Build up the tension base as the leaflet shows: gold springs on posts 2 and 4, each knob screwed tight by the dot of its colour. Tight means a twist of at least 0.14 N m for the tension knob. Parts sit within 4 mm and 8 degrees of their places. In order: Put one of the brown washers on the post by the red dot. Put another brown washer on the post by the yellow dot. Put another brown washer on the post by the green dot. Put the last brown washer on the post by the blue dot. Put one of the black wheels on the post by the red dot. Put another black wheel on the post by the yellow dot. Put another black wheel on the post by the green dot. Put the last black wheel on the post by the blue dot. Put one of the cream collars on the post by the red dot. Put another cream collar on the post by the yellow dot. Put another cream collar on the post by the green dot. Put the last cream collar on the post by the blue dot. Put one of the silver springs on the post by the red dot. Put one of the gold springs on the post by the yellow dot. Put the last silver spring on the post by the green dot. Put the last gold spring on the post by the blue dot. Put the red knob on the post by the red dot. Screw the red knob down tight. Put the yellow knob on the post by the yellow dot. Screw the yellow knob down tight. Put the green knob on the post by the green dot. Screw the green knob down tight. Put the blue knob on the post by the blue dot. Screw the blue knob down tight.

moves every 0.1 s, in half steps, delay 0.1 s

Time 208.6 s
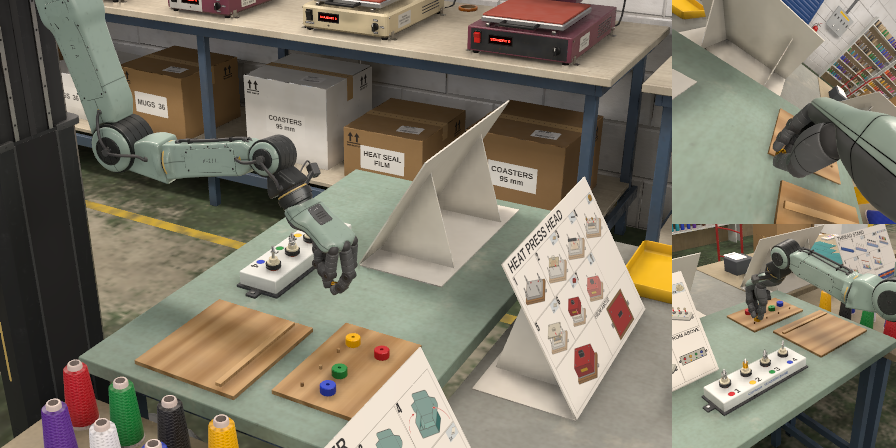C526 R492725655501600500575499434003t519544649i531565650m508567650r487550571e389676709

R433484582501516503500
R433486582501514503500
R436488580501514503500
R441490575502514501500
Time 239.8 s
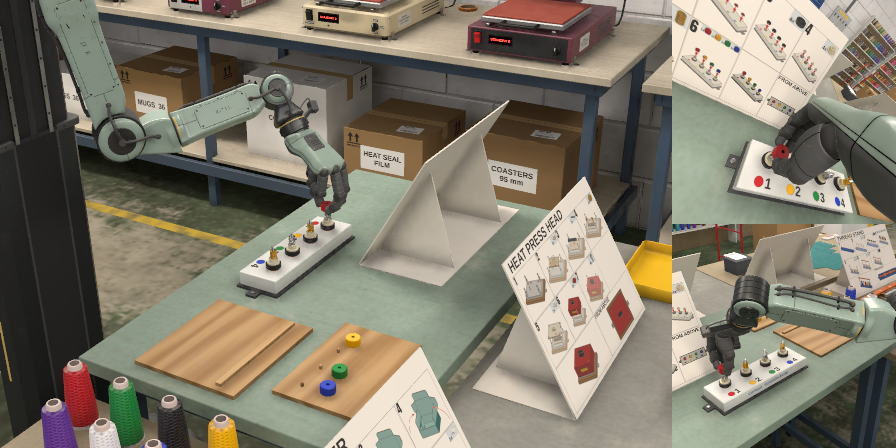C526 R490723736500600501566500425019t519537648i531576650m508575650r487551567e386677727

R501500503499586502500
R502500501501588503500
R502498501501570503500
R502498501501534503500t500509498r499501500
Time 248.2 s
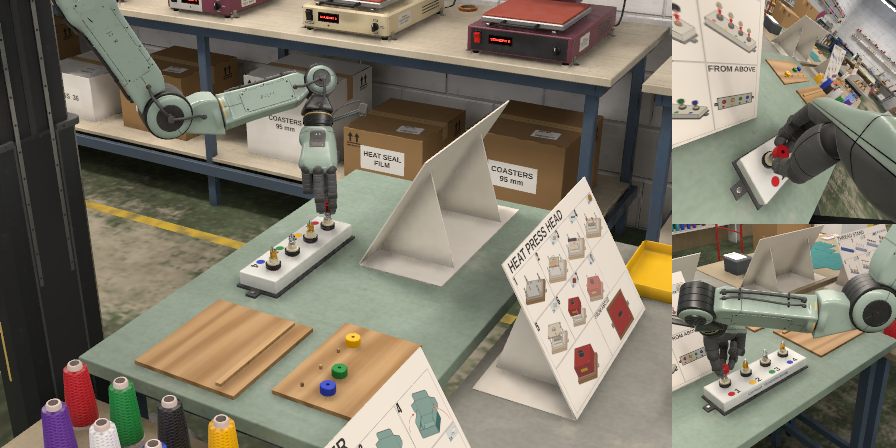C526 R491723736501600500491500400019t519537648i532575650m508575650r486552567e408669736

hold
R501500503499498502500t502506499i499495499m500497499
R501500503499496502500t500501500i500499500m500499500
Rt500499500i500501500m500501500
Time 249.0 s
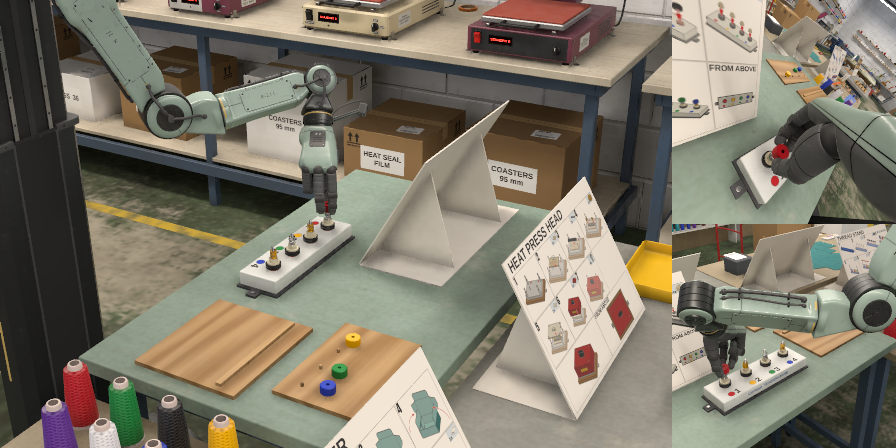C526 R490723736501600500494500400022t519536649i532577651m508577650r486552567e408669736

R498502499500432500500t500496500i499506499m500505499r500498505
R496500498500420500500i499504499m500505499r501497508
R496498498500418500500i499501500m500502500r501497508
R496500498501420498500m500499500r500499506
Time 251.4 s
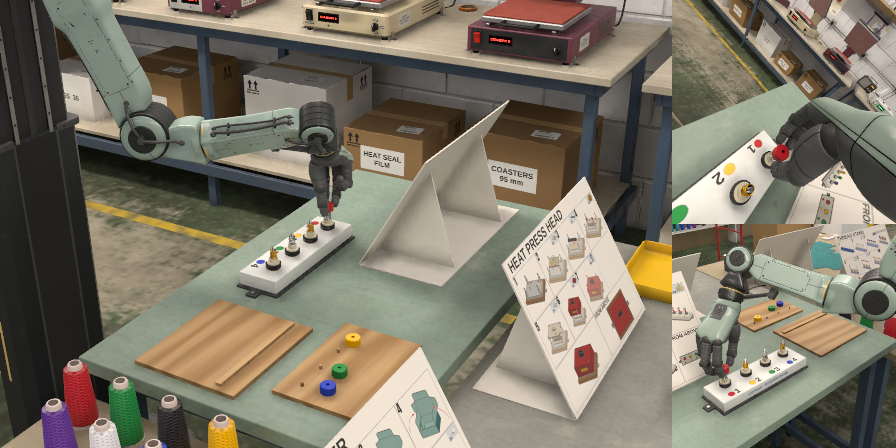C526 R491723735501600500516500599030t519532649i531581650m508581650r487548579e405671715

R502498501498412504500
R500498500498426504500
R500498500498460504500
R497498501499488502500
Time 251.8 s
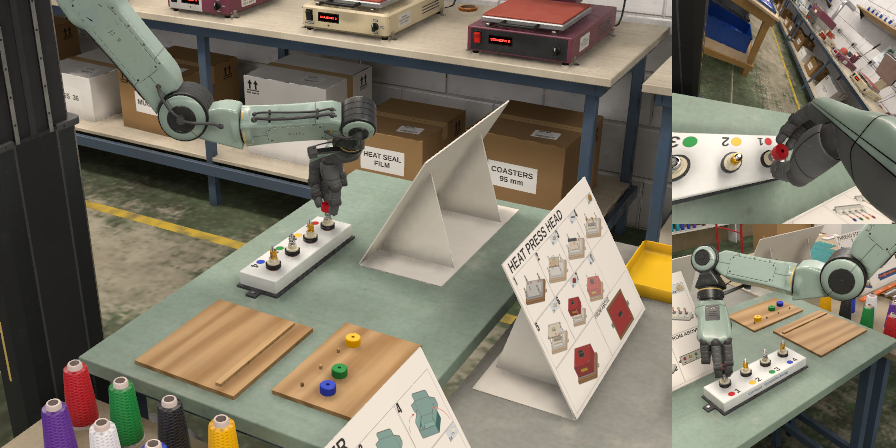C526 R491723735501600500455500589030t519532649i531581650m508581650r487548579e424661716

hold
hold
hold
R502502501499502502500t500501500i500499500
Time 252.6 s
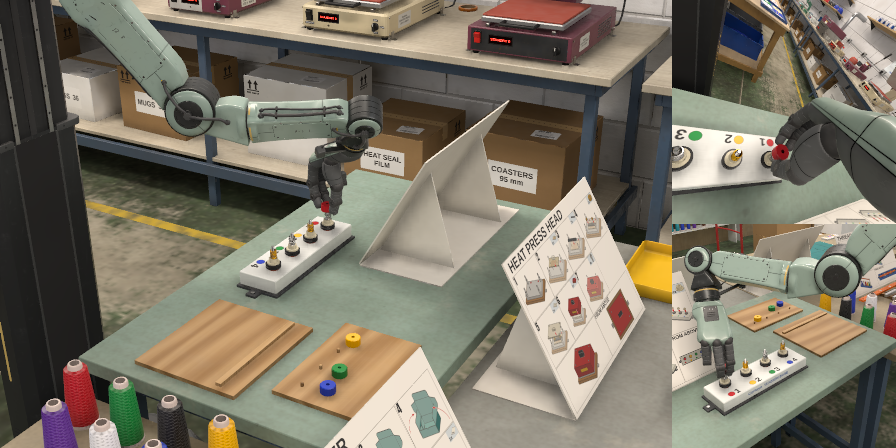C526 R491723735500600500451500587024t519535649i531578650m508578650r487548579e425660716

Rt500499500m500496500
R501500498500502500500t501500500i499498500m501500500
R501500498500510500500t501505499i499495499m500499499r500500499
R499500497500540500500t501510498i499493498m500497498r500500496
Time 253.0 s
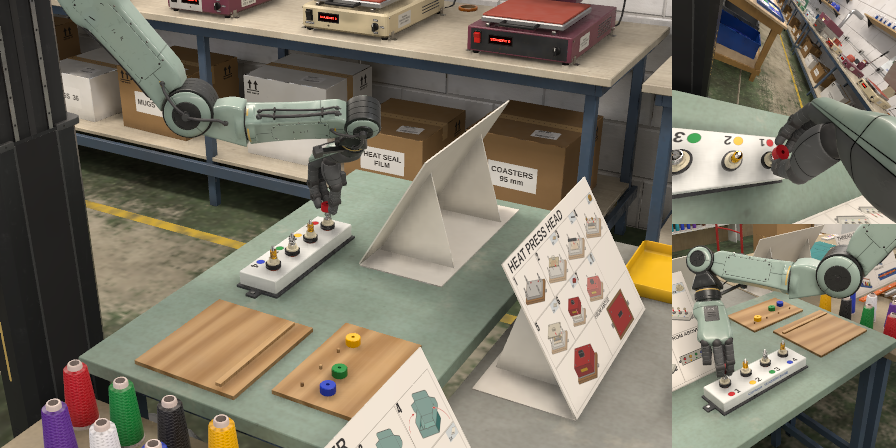C526 R491723735500600500453500588022t519535649i531577650m508576650r487548579e424661716

R498500499500570500500t501510497i499493498m499495498
R498500499501584498500t501510497i499493498r500500496
R498500499501588498500t502511497i499492498m500494498r500500497
R497498501501588498500r500500497
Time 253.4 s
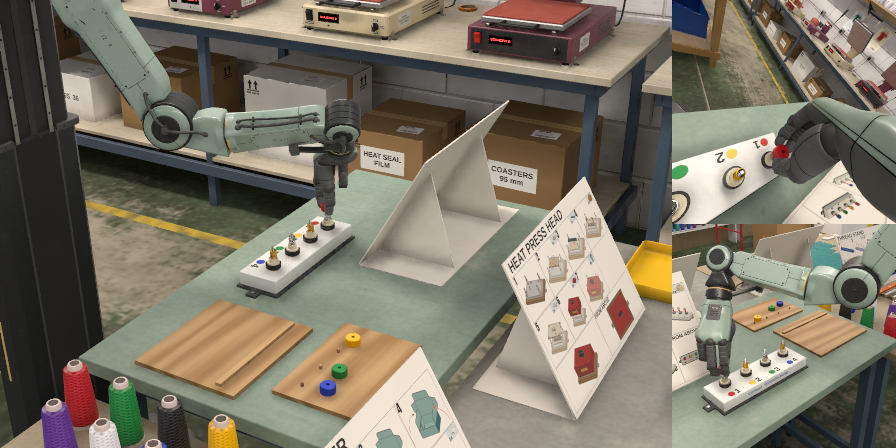C526 R491723735499600500497500600019t519537648i531576650m508576649r487549575e412668715

R497498501501584498500r500501497
R498500499500580500500r500501497
R497500501500576500500
R497498501499570497500r500501497
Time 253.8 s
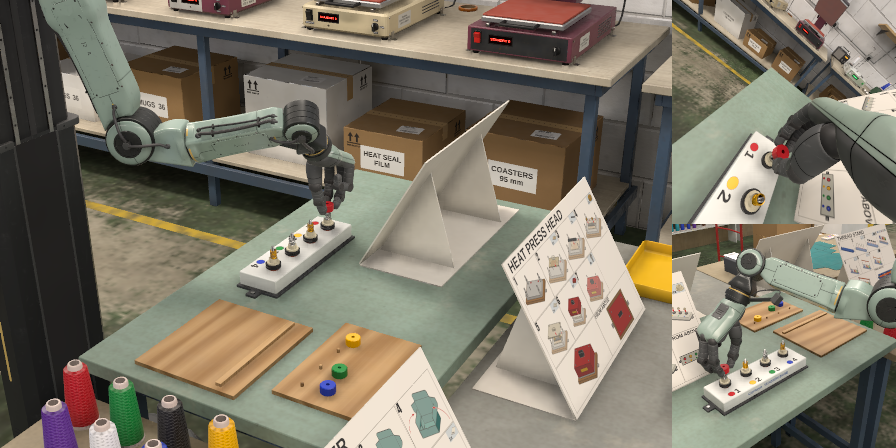C526 R490723735499600500558501582019t519537648i532575650m508576649r487549571e393676717

R497498501499566497500
R497498501498564499500
R497498501498560499500t503511497r500502499
R499500502498558499500
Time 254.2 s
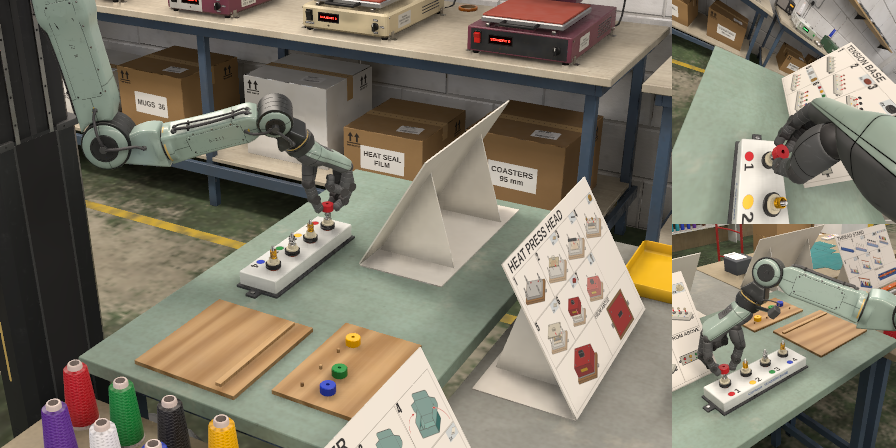C526 R490723735499600500591501542019t519537648i532575650m508576649r487550568e380678720

R499498502498556499500
R499498502498556499500
R499500502500556500500
R499498502500556500500
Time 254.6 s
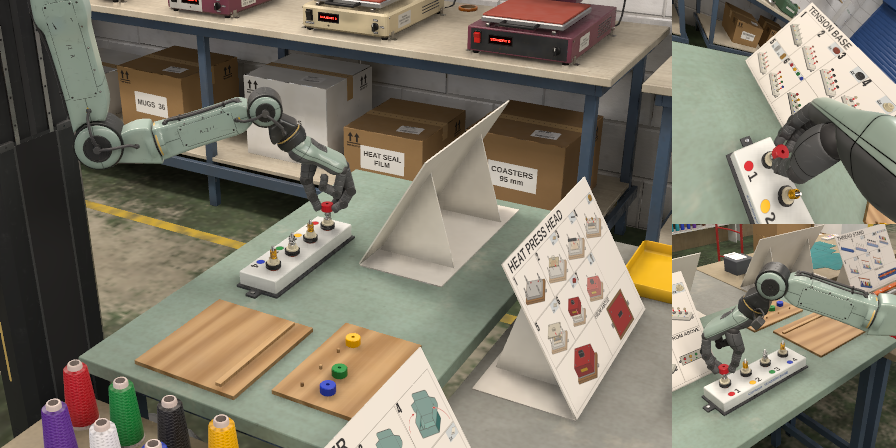C526 R490723736499600500600501500019t519537648i532575650m508576649r487552568e376679721

R498498504498558499500
R498498504498560499500
R499498502499562502500
R501500503499566502500
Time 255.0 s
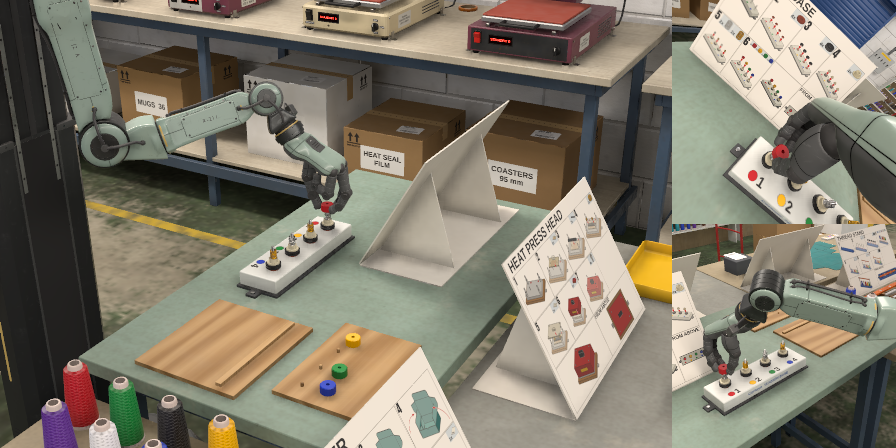C526 R490723736500600501590500456019t519537648i532575650m508576649r487552568e378679723

R501500503499572502500
R501498503499576502500
R501498503499580502500
R501498503499584502500
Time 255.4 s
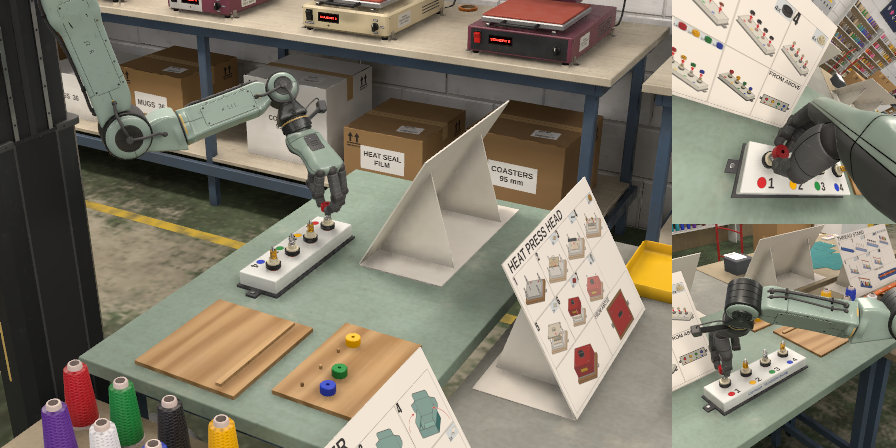C526 R490723736501600501554500416019t519537648i532575650m508576649r487552568e390676729

R503498504499586502500
R501498503500572504500
R502498501500538504500
hold
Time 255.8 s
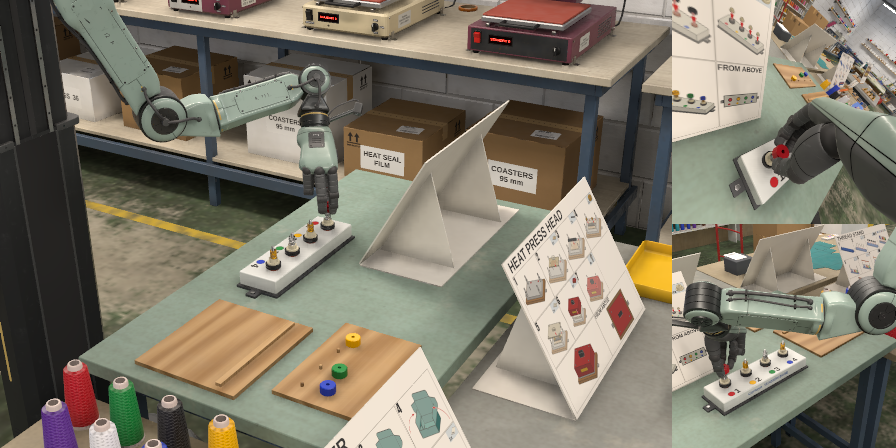C526 R490723736501600500496500400019t519537648i532575650m508576649r487552568e407670736

hold
R499498502500500500500
hold
hold
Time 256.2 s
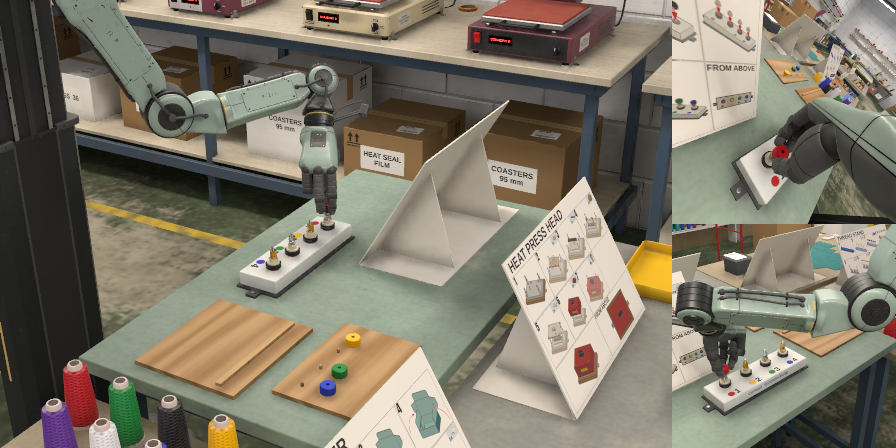C526 R490723736500600500491500400019t519537648i532575650m508576649r487552568e409669736

R499498502502498501500t502507498i499495498m500497499
R499500502t500501500i500499500m500499500
R502500501500496500500t500499500i500501500m500501500
hold
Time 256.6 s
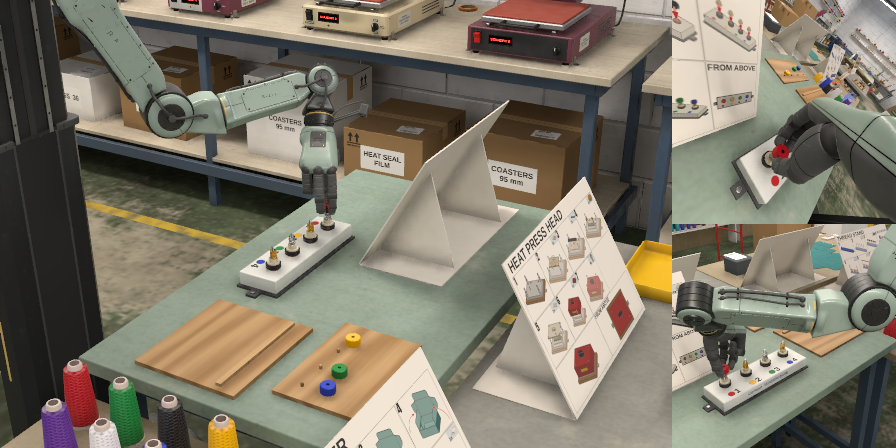C526 R490723736500600500492500400020t519537648i532576650m509576650r487552568e408669736

R499500502500498500500t500499500i500501500m500501500
R500500500500492500500t500499500m500501500
R500500500500462500500t500496500i500504500m500504500
R498500499500432500500m500504500
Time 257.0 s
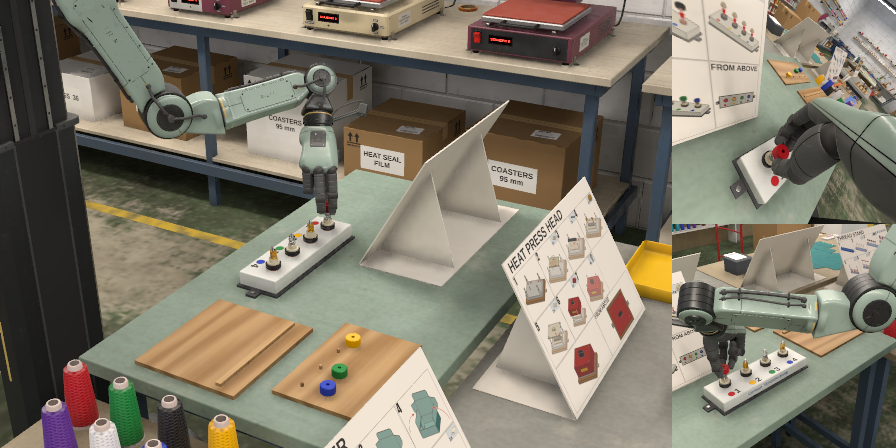C526 R491723736500600500496500400023t519536648i532577651m508578650r487552568e407669736

R496500498500418500500m500504499
R496500498501416498500m500501500r500499502
R496500498501420498500i499501499m500499500r500497507
R496500498501424498500r500497508
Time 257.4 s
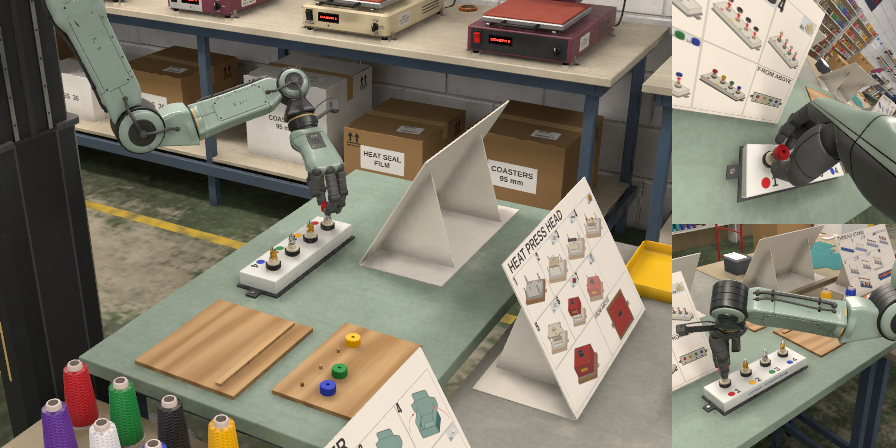C526 R490723736499600500551501414031t519532648i532581651m508583649r487552568e392676730

R499502497501428498500t500499500i499500500r500498508
R499500497501434498500
R498500499501438498500r500500503
R498500499501440498500
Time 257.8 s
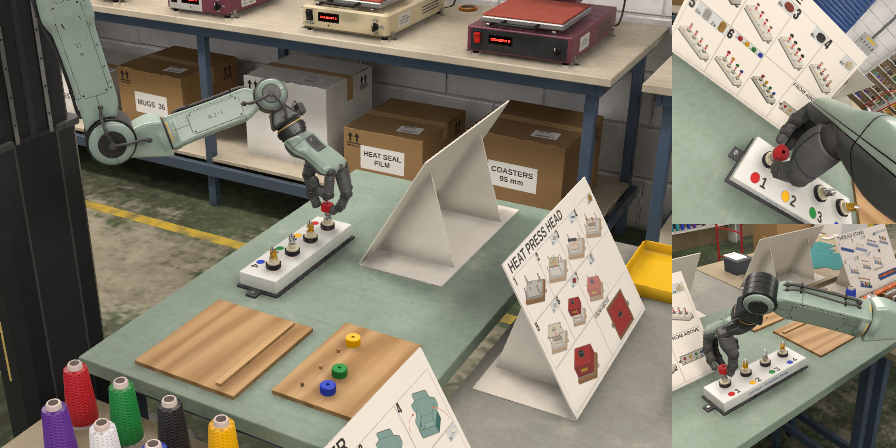C526 R490723736499600500589501454031t519532648i531582650m508581650r487549578e380678724

R499502497501442498500r500500501
R502500496501444498500t501500500
R501500498502444501500
R499500497502444501500
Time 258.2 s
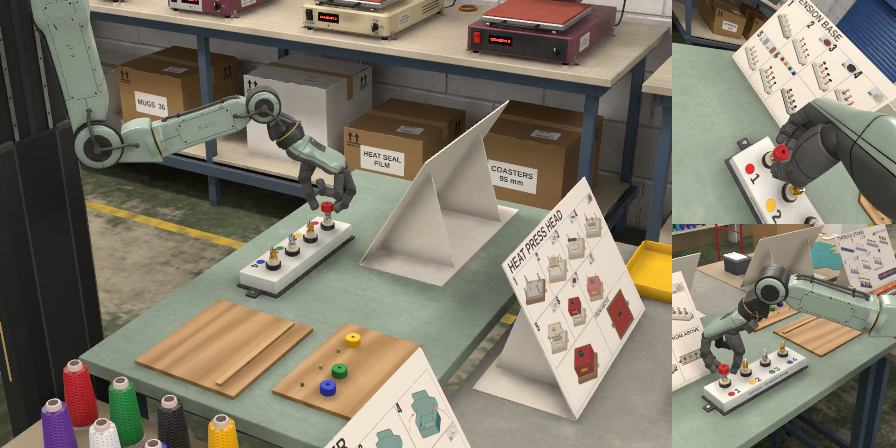C526 R490723736500600499600500498031t519531648i531581650m508581650r487549579e376679721

R499500497501444498500
R501500498500442500500
R501500498500440500500
R501502498502438501500
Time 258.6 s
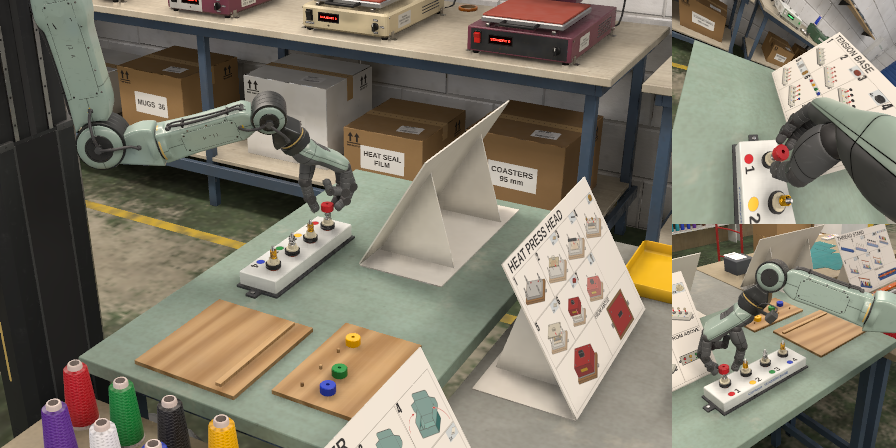C526 R490723736500600499591500541031t520531648i531581650m508581650r487549579e379678720

R501502498501434503500
R501500498501428503500
R503500499499424502500
R503500499499418502500
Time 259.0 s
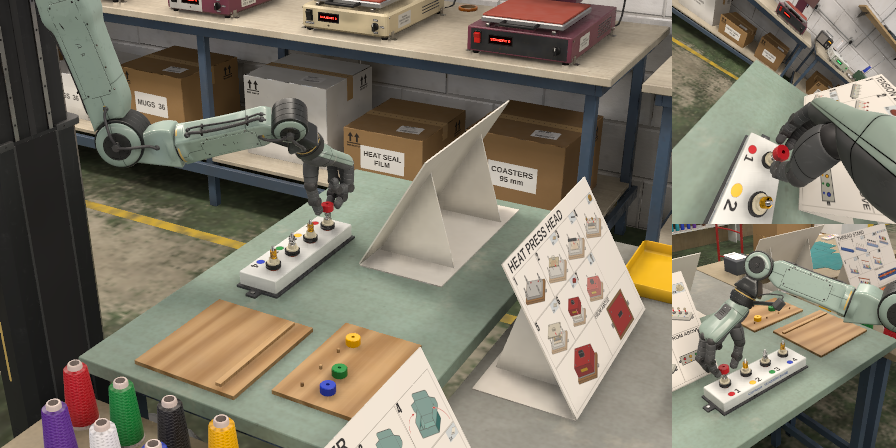C526 R490723735500600500560500580031t520531648i531581650m508581650r487549579e391676717

R501500498501414503500
R503500499501412503500
R503500499499412502500
R502498501499412502500
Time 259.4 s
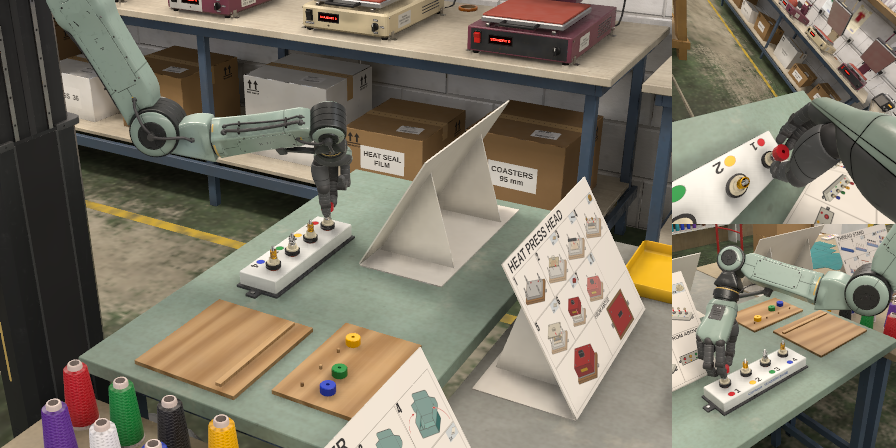C526 R491724735501600500499500600031t520531648i531581650m508581650r487549579e410669715

R499498502498426504500
R499496502498460504500
hold
hold
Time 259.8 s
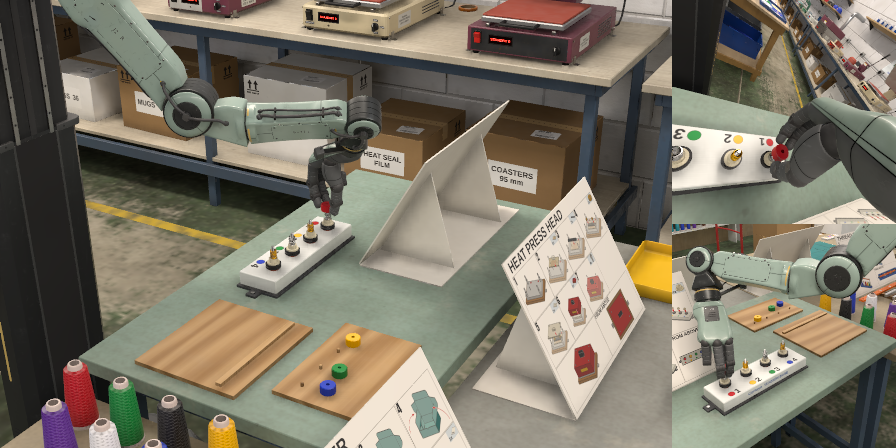C526 R491723736500600500450500587031t520531648i531581650m508581650r487549579e425660716

R499500497
Rt500502500i500496499m500498500
R500502500500502500500t500504500i500494499m500495500
Ri500494500
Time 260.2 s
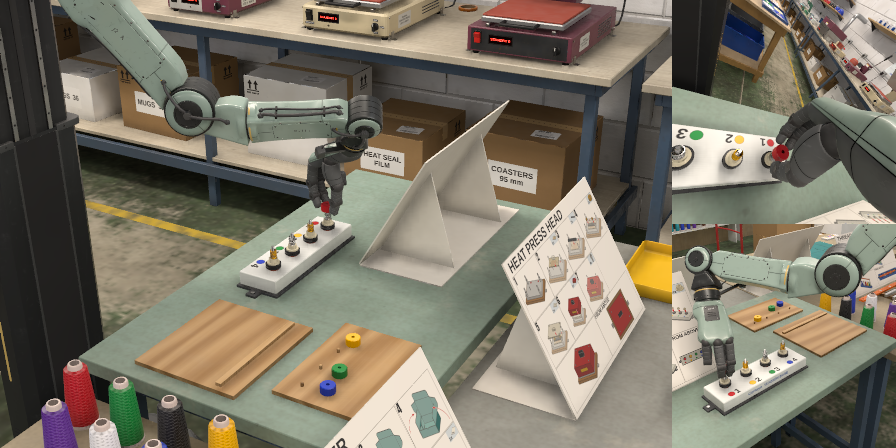C526 R491723735500600500450500587030t520532648i531580650m508581650r487549579e425660716

R498500499500504500500t500504500i500501500m500495500
Rt500503500i500502500m500495500
R501500498500504500500t499500500m499500500
Rt500503500i500496500m500498499
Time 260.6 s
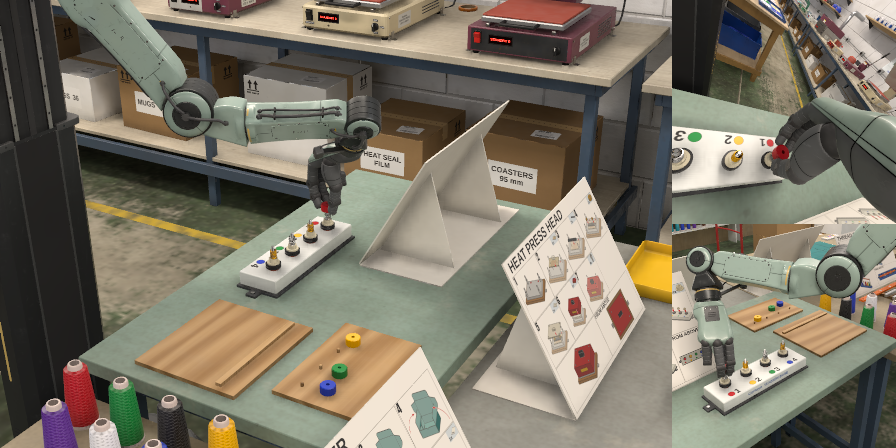C526 R491723735500600500452500588022t520535649i531578650m508576650r487549579e425661716

R500500500500502500500t501507498i499493499m500496498r500500497
R500500500500516500500t501511497i499492498m500493497
R498500499500550500500t501507498i499496499m500495498r500500496
R498500499500578500500r500500497
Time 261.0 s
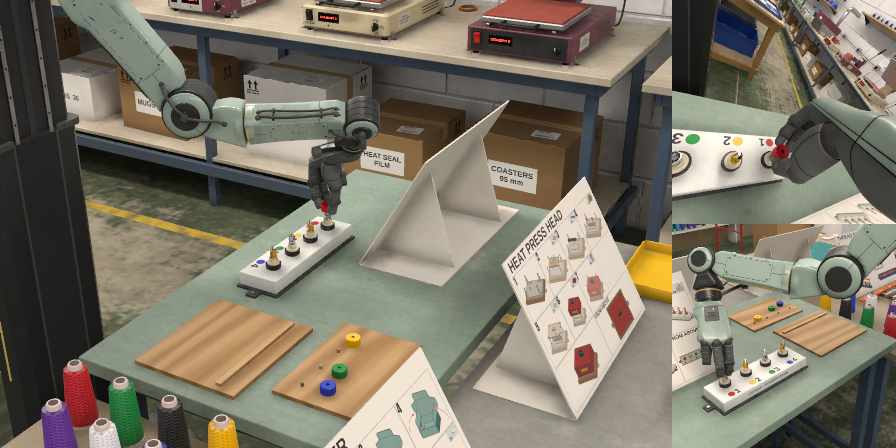C526 R491723735500600500458500591020t520537648i531576650m508576650r487549577e423662716

R496498498500588500500t501507498i499496499r500500497
R496498498501588498500t501509497i499495498m499495498r500500497
R498500499501584498500t501510497i499494498r500501497
R498500499500582500500m499494498r500501497
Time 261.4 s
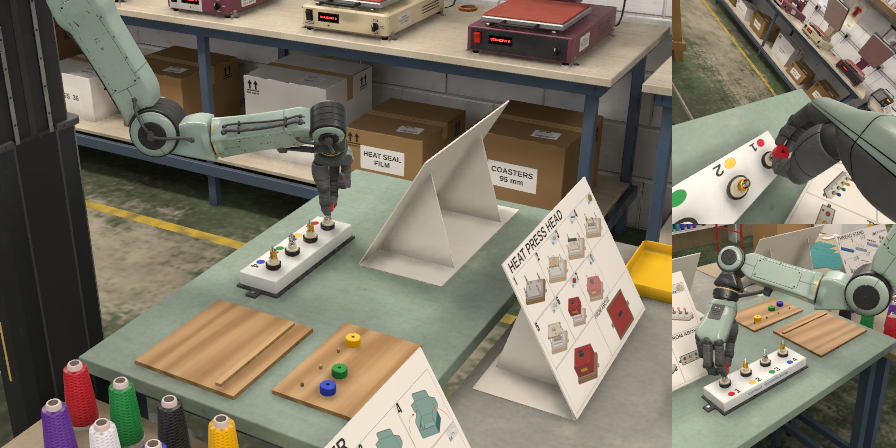C526 R491723735499600500519500598020t519537648i530576650m508576650r487549573e405671715

R497498501498578499500r500501497
R497498501499576497500r500501497
R497498501499570497500
R497498501499564497500
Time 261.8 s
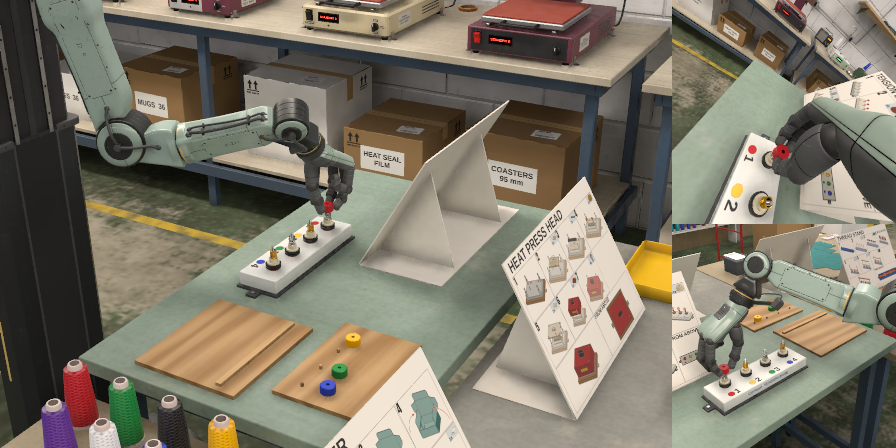C526 R490723735499600500572501570019t519537648i530576650m508575650r487550569e388677718

R497498501501562498500r500501499
R499498502500560500500
R499498502498558499500
R499498502498556499500
